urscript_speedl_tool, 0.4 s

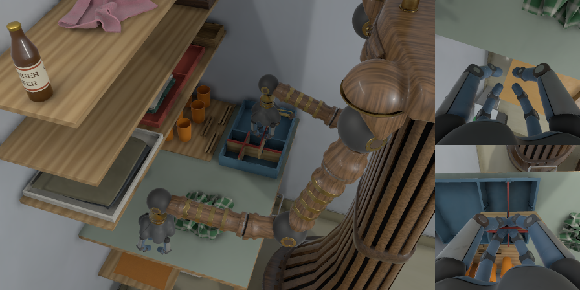R 182 1427 1375, 0 100 1, -90 0 -43, 6, tips 0 -14 177, 12 -3 176, -1 12 177, -12 1 177. L -248 1442 850, -17 98 6, 75 9 66, 37, tips 0 28 179, 28 0 179, 0 -28 179, -29 0 179. Base. Camera 1594, -1 74 68, 100 2 0

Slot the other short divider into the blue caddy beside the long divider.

speedl(in_tool([0.002, 0.003, 0.005, 0.00, 0.00, 0.00]), a=5) # right
rq_move(255) # right
set_thumb([0.000, 0.000, 0.000]) # right
set_index([0.000, 0.003, 0.000]) # right
set_middle([0.000, 0.000, 0.000]) # right
set_ring([0.000, -0.003, 0.000]) # right
speedl(in_tool([0.001, 0.000, 0.001, 0.00, 0.00, 0.00]), a=5) # left
rq_move(206) # left
set_thumb([0.000, 0.000, 0.000]) # left
set_index([0.000, 0.000, 0.000]) # left
set_middle([0.000, 0.000, 0.000]) # left
set_ring([0.000, 0.000, 0.000]) # left
set_base([0.000, 0.000, 0.000])
